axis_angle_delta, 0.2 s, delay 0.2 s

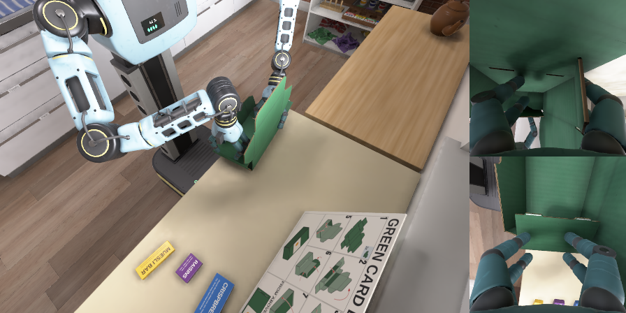R 428 -107 836, 0 0 -100, 97 23 0, 50, tips 19 -33 131, 19 33 131, -19 33 131, -19 -33 131. L 440 101 768, 29 -70 -65, 92 39 -1, 74, tips 19 49 131, 19 -42 130, -19 -38 131, -19 43 131. Base. Camera 718 -396 1443, -36 39 -85, 78 62 -5

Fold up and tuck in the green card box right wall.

right position: 0.6 -0.2 -1.6; rotation: 0.03 0.02 -1.00 6.0; gripper: 5.0; thumb: 0.0 0.0 0.0; index: 0.0 0.0 0.0; middle: 0.0 0.0 0.0; ring: 0.0 0.0 0.0
left position: -0.4 -0.1 -1.1; rotation: 0.49 -0.85 -0.20 2.3; gripper: 6.0; thumb: 0.0 -0.4 0.0; index: 0.0 0.0 0.2; middle: 0.0 -0.2 0.0; ring: 0.0 -0.2 0.0
base: 0.0 0.0 0.0
